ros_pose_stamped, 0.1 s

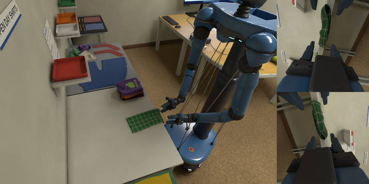R 383 -58 -3, 96 28 0, 0 0 100, 50. L 384 55 -13, 98 -18 3, 3 -1 -100, 56. Base. Camera 898 718 1023, -26 -69 -68, -95 33 3
right_pose: {position: {x: 0.3834, y: -0.0581, z: -0.0033}, orientation: {x: 0.424, y: 0.564, z: 0.565, w: 0.427}}
right_gripper: {position: 0.0501}
left_pose: {position: {x: 0.3843, y: 0.0552, z: -0.0130}, orientation: {x: -0.445, y: 0.534, z: -0.553, w: 0.459}}
left_gripper: {position: 0.0557}
base: {forward: 0.0000, left: 0.0000, turn_left: 0.000}

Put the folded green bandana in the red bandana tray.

right_pose: {position: {x: 0.3859, y: -0.0576, z: -0.0036}, orientation: {x: 0.425, y: 0.562, z: 0.565, w: 0.429}}
left_pose: {position: {x: 0.3870, y: 0.0547, z: -0.0132}, orientation: {x: -0.443, y: 0.533, z: -0.554, w: 0.461}}
left_gripper: {position: 0.0477}
